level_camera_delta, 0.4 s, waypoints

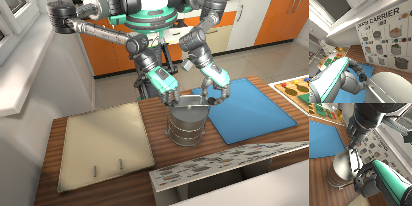R 29 416 431, 0 100 0, 79 0 -62, 23, tips 15 27 125, 24 65 126, 7 64 126, -10 41 66, -22 40 59. L 190 416 430, 0 100 0, -89 -1 45, 23, tips 15 -26 125, 24 -64 126, 6 -64 126, -10 -40 66, -22 -39 59. Base. Camera 624, -3 70 71, 100 5 0

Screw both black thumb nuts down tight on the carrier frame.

R500501500499498500484t500508498i499497499m500498498r500500496l501500497 L499500500500557500483t500491498i500501500m500504498r500499497l501499497 B500500500
